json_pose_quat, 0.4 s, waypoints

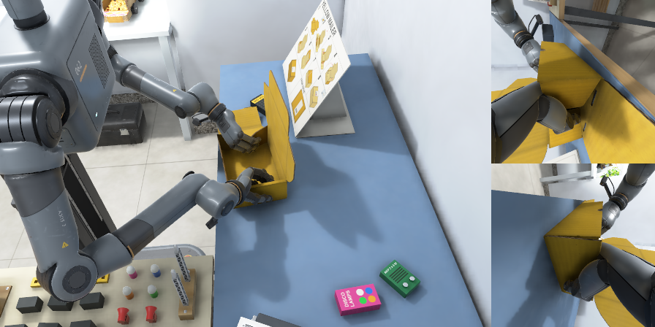R 485 -54 32, 76 9 -65, -12 99 0, 8, tips 19 32 123, 24 55 122, 6 58 122, -14 59 121. L 457 151 22, 75 8 -66, -11 99 -1, 0, tips 18 -40 123, 24 -55 124, 6 -51 124, -13 -47 120. Base. Camera 458 -790 932, -2 69 -72, 100 -5 -8
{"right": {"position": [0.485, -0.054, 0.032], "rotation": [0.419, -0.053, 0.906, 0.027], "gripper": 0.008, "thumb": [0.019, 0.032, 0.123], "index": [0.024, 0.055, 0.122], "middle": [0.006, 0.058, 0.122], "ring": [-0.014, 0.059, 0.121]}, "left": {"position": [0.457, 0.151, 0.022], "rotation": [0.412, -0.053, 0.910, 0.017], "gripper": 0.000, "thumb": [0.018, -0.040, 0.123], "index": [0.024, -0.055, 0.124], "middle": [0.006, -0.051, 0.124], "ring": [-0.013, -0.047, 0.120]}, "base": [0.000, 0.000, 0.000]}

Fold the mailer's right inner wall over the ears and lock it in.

{"right": {"position": [0.484, -0.050, 0.019], "rotation": [0.449, -0.066, 0.890, 0.036], "gripper": 0.000, "thumb": [0.018, 0.044, 0.120], "index": [0.024, 0.058, 0.123], "middle": [0.006, 0.059, 0.123]}, "left": {"position": [0.457, 0.151, 0.013], "rotation": [0.411, -0.051, 0.910, 0.018], "thumb": [0.021, -0.070, 0.107], "index": [0.022, -0.035, 0.115], "middle": [0.006, -0.042, 0.119], "ring": [-0.013, -0.042, 0.117]}}
